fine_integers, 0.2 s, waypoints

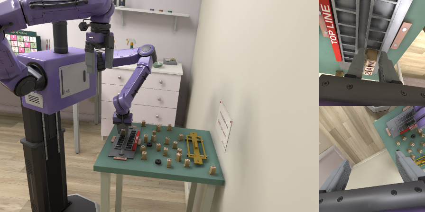R 392 -163 452, 0 0 -100, 0 100 0, 94. L 326 131 39, -12 32 -94, -93 -36 0, 31. Base. Camera 906 -857 666, -34 86 -38, 91 40 10
39167,-16309,45242,6,31409,2,9400,32625,13120,3929,-23983,16540,4251,3111,0,0,0

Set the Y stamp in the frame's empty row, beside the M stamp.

39169,-16303,45238,14,31409,0,9400,32638,13118,5419,-23996,16551,4249,3111,-7,0,1
